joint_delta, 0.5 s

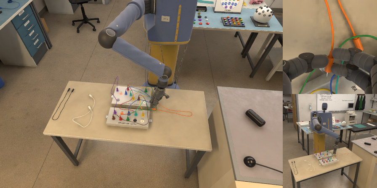R joints 95 25 -120 108 -68 -1 -146, 652 -114 37, -8 -9 -99, 73 -68 0, 4, tips 0 -14 158, 15 13 160, -15 13 160. Torso joints 726. Base. Camera 1591 -227 1249, -64 -1 -77, -1 100 0

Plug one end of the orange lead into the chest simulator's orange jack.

R524506503517493518511496t500503498i500497499m500497498 B500500500
